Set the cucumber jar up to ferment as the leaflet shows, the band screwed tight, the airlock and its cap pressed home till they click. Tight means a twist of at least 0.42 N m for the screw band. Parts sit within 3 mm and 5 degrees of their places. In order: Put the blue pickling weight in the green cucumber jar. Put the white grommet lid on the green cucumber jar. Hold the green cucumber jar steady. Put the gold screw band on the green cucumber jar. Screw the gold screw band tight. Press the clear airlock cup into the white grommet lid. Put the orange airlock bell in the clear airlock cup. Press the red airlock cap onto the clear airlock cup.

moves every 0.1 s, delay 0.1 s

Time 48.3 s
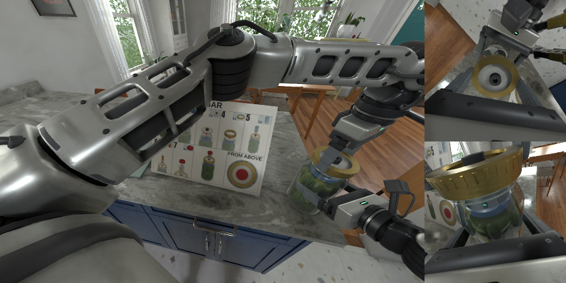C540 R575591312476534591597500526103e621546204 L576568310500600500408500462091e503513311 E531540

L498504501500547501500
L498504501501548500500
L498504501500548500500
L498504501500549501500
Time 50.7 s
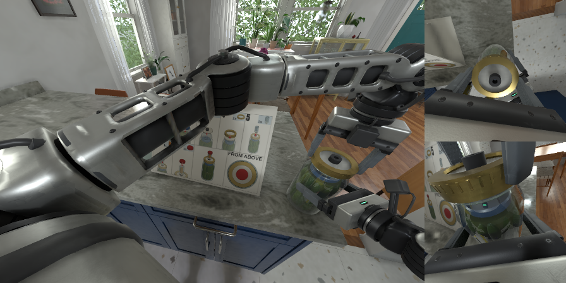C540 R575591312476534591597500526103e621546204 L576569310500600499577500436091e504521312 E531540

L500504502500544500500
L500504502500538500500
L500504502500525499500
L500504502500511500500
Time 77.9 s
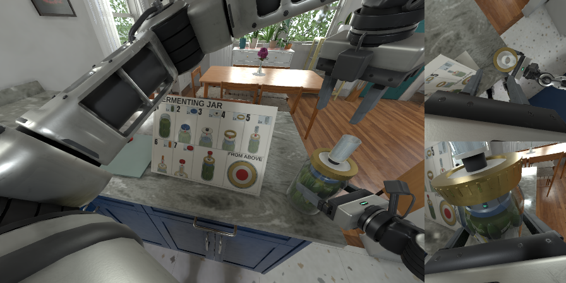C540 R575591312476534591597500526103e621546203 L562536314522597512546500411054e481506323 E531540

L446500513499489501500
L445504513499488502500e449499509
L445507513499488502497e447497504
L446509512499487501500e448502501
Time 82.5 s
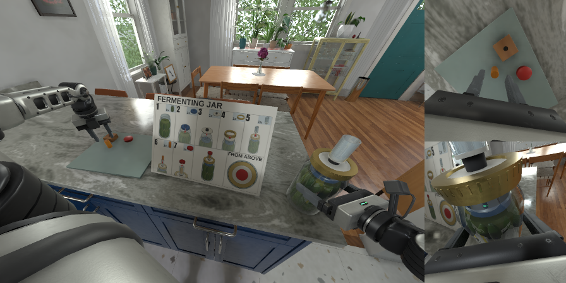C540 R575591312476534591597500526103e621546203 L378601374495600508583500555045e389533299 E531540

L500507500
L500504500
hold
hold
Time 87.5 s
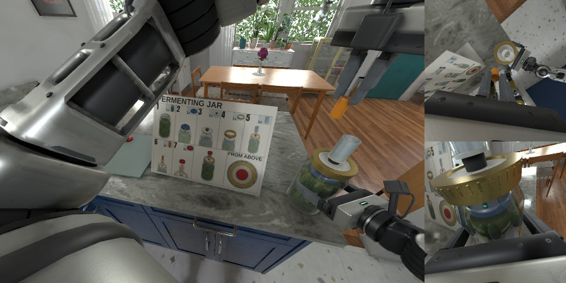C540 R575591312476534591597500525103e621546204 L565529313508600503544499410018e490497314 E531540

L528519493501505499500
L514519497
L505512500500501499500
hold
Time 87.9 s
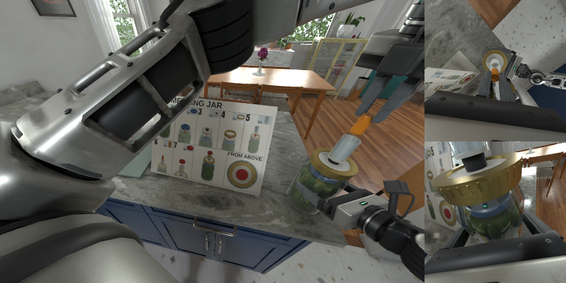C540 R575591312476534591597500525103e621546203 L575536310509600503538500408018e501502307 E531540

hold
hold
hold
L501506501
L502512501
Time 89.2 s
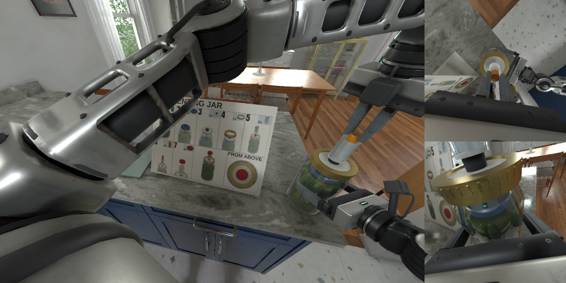C540 R575591312476534591597500525103e621546203 L576548310509600503538500408018e500506310 E531540

L500501500
L500501500
hold
hold
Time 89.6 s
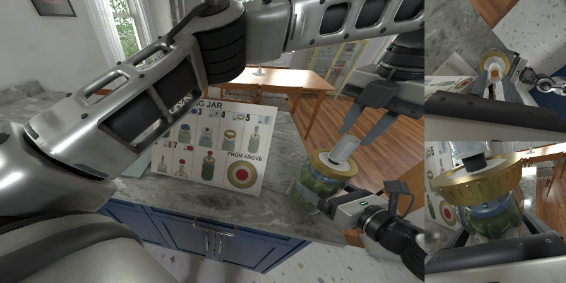C540 R575591312476534591597500526103e621546203 L576548310509600503538500408033e500506311 E531540

hold
L497487500500499500500
L492475501500498500500
L477469503500496500500
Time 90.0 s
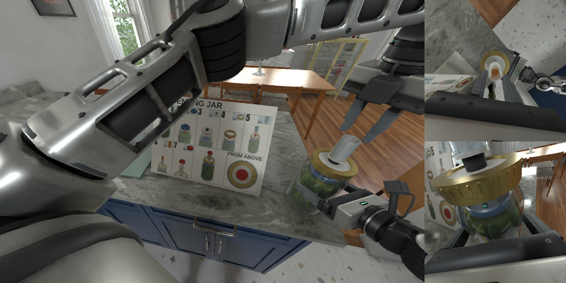C540 R575591312476534591597500526103e621546203 L575545310509600503539500408033e500505310 E531540

L462471505500494500500
L452476507500493500500
L448483508500492500503
L446490510500491500500
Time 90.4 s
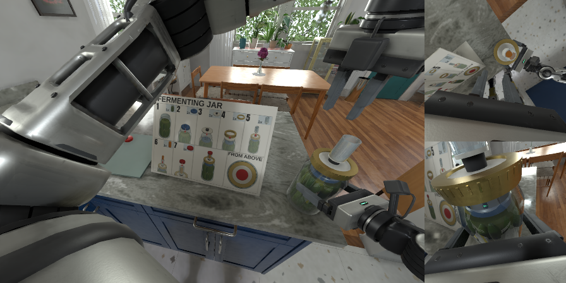C540 R575591312476534591597500526103e621546203 L561534312509600504546500411033e487499316 E531540

L445495511500491500500
L444499511500490501500
L444501512500489501506e447501510
L445503513499488500500
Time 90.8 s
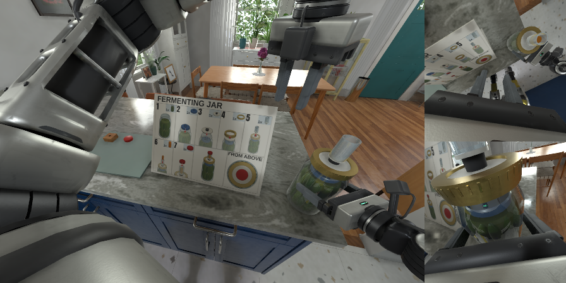C540 R575591312476534591597500526103e621546203 L535531317508599506559500419042e465498324 E531540

L445505513499487500505
L446507514500487501500
L446508515500487501504
L446509516500486501500e449514493
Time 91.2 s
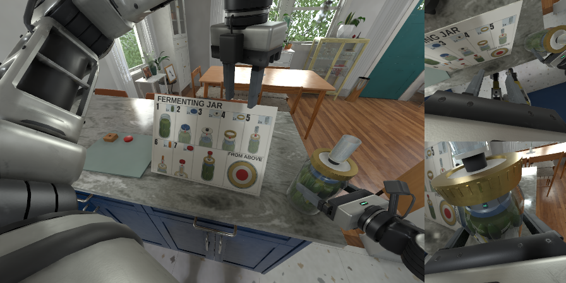C540 R575591312476534591597500526103e621546203 L511534323507599508573500432051e442502326 E531540

L447510517500486501505e451514489
L448511517500486500500
L448513517500486500503
L448514518500485501500
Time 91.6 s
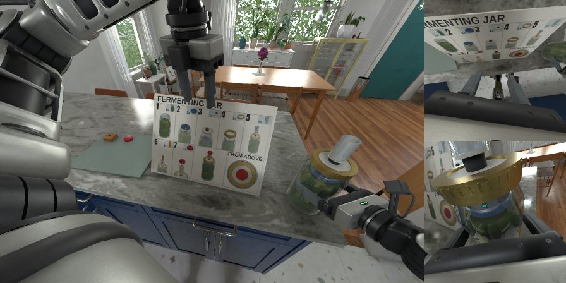C540 R575591312476534591597500526103e621546203 L488538330506599509586500449059e420509322 E531540

L450515519500485501500
L450516520500485500500
L450516521500486500503
L451517522500486501500
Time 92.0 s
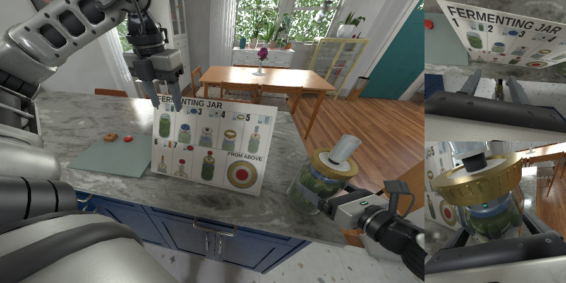C540 R575591312476534591597500526103e621546203 L466545339504599510595499470062e404520314 E531540

L453518522500485501500
L453519523500485500500
L453519524501486500500
L454520525501487501500
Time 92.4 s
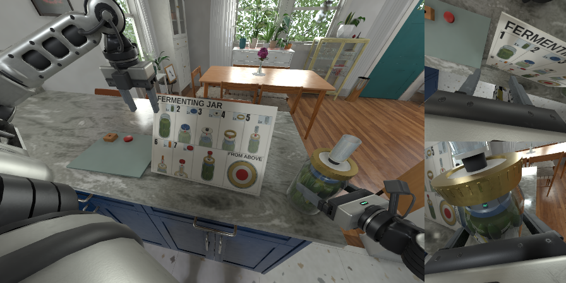C540 R575591312476534591597500526103e621546203 L445553349502599510600499491062e394528304 E531540

L455521525501487501500
L456523526501487501500
L458524528501488500500
L459524529500488500500
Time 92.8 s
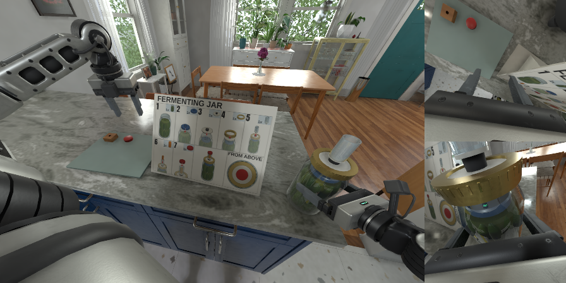C540 R575591312476534591597500526103e621546203 L426563360499599511599500511062e389532298 E531540

L460526529500488500500
L462528530501490501500
L464529531501491501500
L467531531501491500500
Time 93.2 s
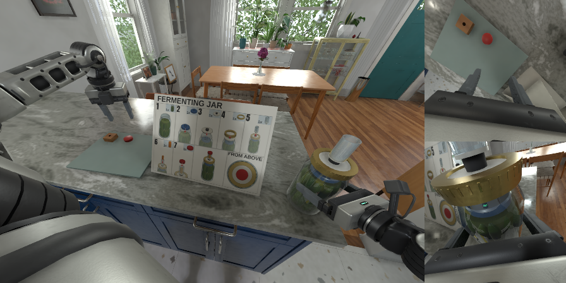C540 R575591312476534591597500526103e621546203 L408574372497599510596500527062e389532298 E531540

L470534530501491500500
L476538528501493500500
Re500501500 L482540524501494501500e517498521
L489535516502496501500e513499516
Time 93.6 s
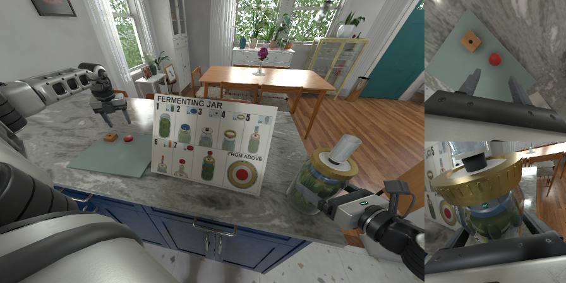C540 R575591312476534591597500526103e621546203 L397588383496599510593500538062e394532305 E531540

L496524509502497500500
L500514503
hold
hold
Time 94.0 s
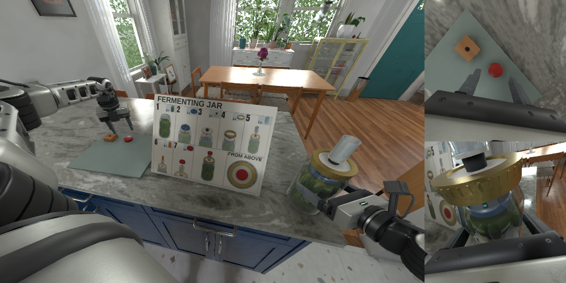C540 R575592312476534591597500526103e621546203 L393600387495599510591500542062e398532310 E531540

hold
hold
L501509501
L502518501
L502522500
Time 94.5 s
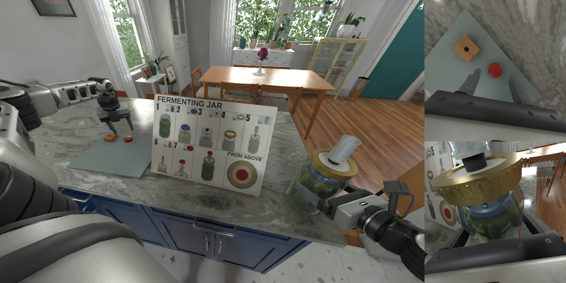C540 R575592312476534591597500526103e621546203 L394601387495599511591500542062e399533310 E531540

L501521500
L500517500
L500512500
L500507500
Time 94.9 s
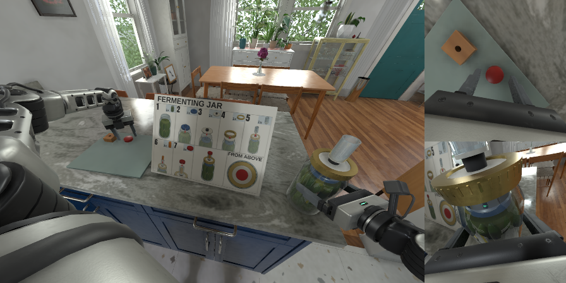C540 R575592312476534591597500526103e621546203 L394610387495599511591500542062e400535312 E531540

L500504500
hold
hold
L500500500500500500460
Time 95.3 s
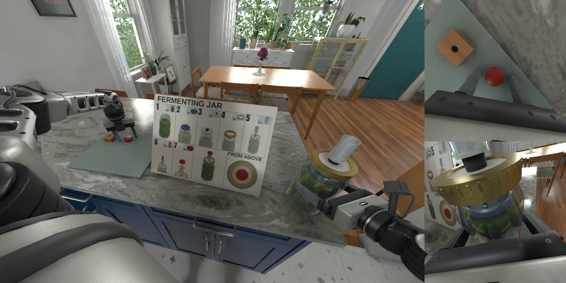C540 R575592312476534591597500526103e621547203 L394612387495599511591500542062e401535313 E531540

L500500500500500500460
L500501500500500500460
L500501500500500500490
L500500500500500500490
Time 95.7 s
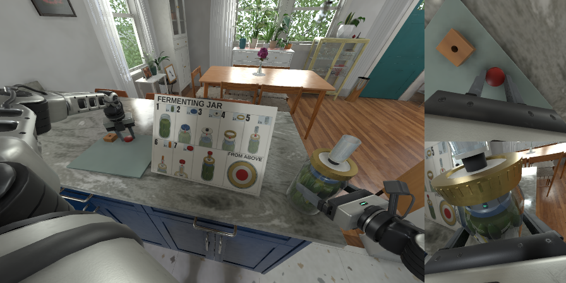C540 R575592312476534591597500526103e621547203 L394612387495599511591500542040e401535313 E531540

L500500500500500500490
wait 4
L501488498500501500500
L503475495500502500500
L510466487500504500500
L516464478500505500500
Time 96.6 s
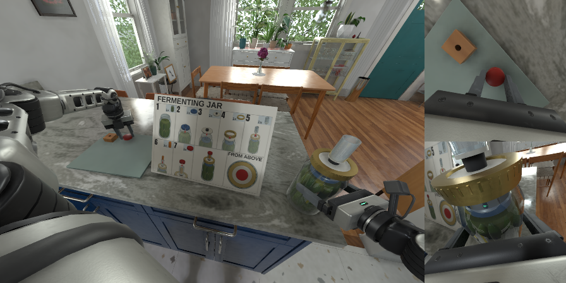C540 R575592312476534591597500526103e621547203 L395607386495599511591500541040e398534310 E531540

L522464471500506500500
L527468467499507499500
L531471466499509499500
L533473467499509500500e490506481
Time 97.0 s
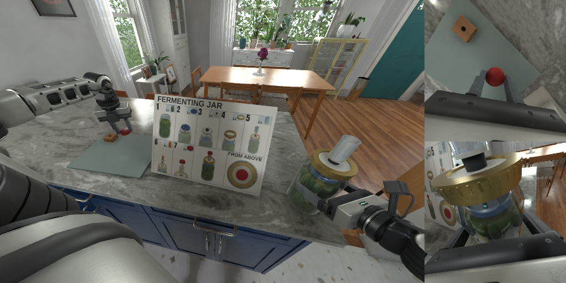C540 R575592312476534591597500526103e621547203 L404591375496599512595500532040e389533298 E531540

L535474468499510500500e494507486
L536475469499511500500e495505490
L538476469499511499500e498501496
L540477471499511499500e501500501
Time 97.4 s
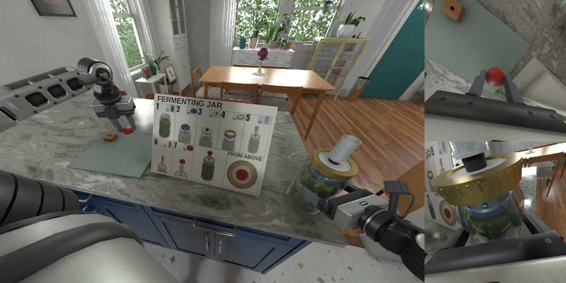C540 R575591312476534591597500526103e621546203 L419579361497599513598500518040e385536291 E531540

L541477473499512500500
L543477474499513500500
L544477475499513500500
L544477477499513499500
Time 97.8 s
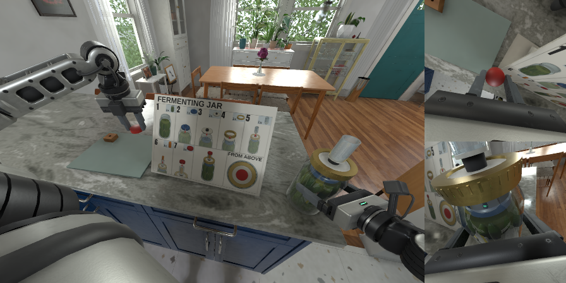C540 R575592312476534591597500526103e621547203 L436569349499599513600501500040e386535293 E531540

L545478478498514499500
L546478479499514500500
L547478481499514500500
L547478482499514499500
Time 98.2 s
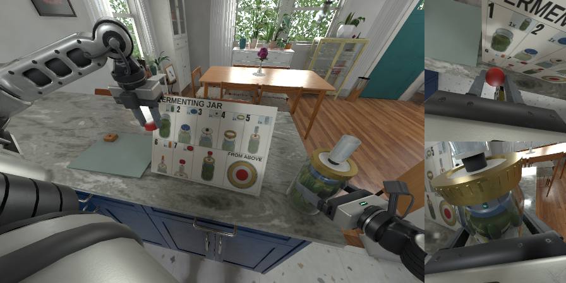C540 R575592312476534591597500525103e621547203 L455559339502599513598501481040e393529303 E531540

L547478484499514499500
L547479485500514500500e534474526
L548479486500514500500
L549479487500514500500
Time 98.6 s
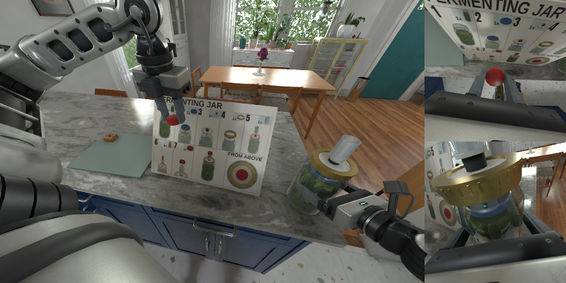C540 R575592312476534591597500525103e621547203 L473551333504599511593500463040e406520316 E531540

L549481488500514499500
L549482488500514499500
L549482488500514500500e546478511
L550483489500513500500e546478507
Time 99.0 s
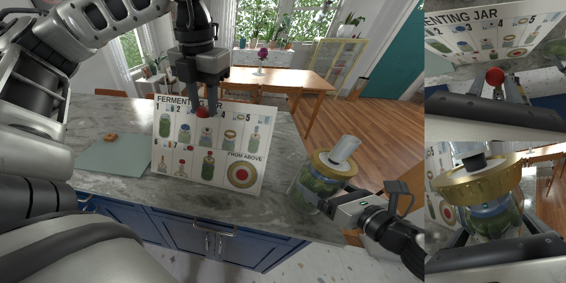C540 R575591312476534591597500525103e621546203 L497541327507599510581500442040e425510325 E531540

L551484490500512499500
L551485491500512499500
L551487491500512499500
L551489491500512500500
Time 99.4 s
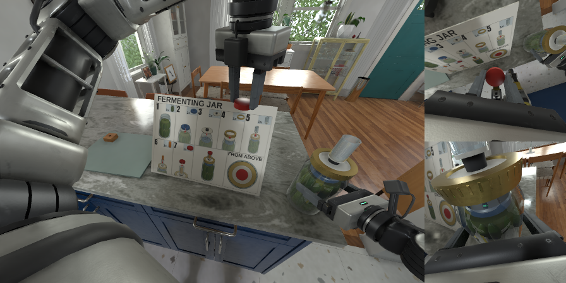C540 R575591312476534591597500525103e621546203 L519534322508599508569500427040e446501327 E531540

L552491490500511500500
L552492490500511499500e549491487
L552495490501510499500
L552498490501509499500
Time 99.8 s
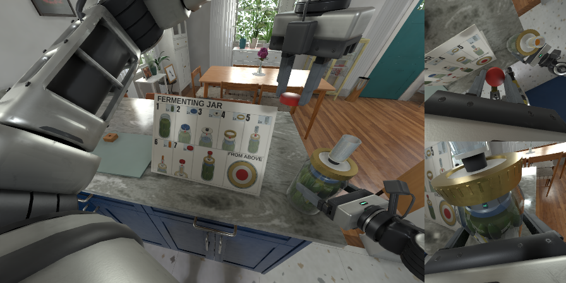C540 R575591312476534591597500525103e621546203 L542529318509599506555500417040e469498323 E531540

L553504490500508499500
L551510490500508499500
L545519490501507499500
L537526491501505499500
